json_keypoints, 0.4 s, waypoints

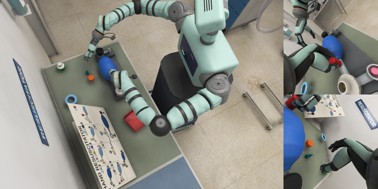R 584 -224 137, 43 2 -90, 56 78 28, 57, tips 12 5 104, 20 74 105, 5 74 105. L 479 -57 101, -1 2 -100, -28 96 2, 17, tips 16 -25 104, 20 -55 105, 4 -53 105. Base. Camera 575 465 1156, -19 -34 -92, -95 30 8
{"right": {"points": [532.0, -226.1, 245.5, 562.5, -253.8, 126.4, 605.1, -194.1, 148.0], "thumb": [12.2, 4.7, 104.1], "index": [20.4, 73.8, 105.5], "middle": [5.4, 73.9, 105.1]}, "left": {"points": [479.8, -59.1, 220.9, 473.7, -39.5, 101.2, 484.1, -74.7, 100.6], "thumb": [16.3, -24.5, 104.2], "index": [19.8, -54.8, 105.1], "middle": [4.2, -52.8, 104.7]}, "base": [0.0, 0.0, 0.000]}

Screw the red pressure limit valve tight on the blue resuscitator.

{"right": {"points": [531.7, -226.1, 245.4, 562.0, -254.0, 126.3, 604.8, -193.9, 148.0], "thumb": [12.4, 4.4, 104.1], "index": [20.4, 74.0, 105.5], "middle": [4.5, 73.2, 105.1]}, "left": {"points": [478.9, -59.3, 221.0, 481.0, -48.6, 101.1, 475.9, -68.5, 101.0], "thumb": [12.8, -45.4, 96.6], "index": [18.3, -42.8, 101.3], "middle": [4.9, -42.8, 100.6]}, "base": [0.0, 0.1, -0.001]}
